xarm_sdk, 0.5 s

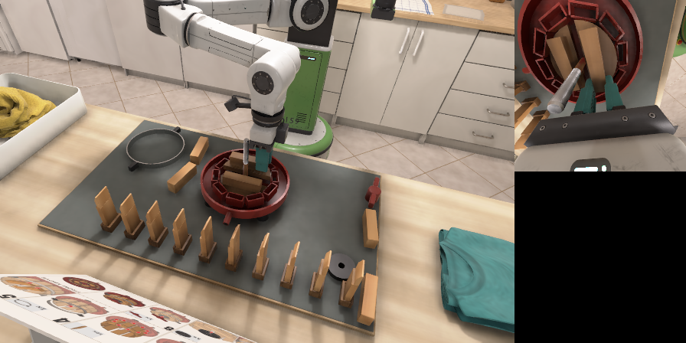R 725 -5 99, 0 0 -100, -100 5 0, 21. Base. Camera 1292 97 614, -71 -15 -69, -24 97 5
arm.set_servo_cartesian([725.1, -4.9, 99.0, 180.0, 0.1, -92.8])
arm.set_gripper_position(191)
base.move(0.0, 0.0, 0.0)

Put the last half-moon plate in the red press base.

arm.set_servo_cartesian([725.7, -5.0, 86.5, 180.0, 0.0, -92.8])
arm.set_gripper_position(0)
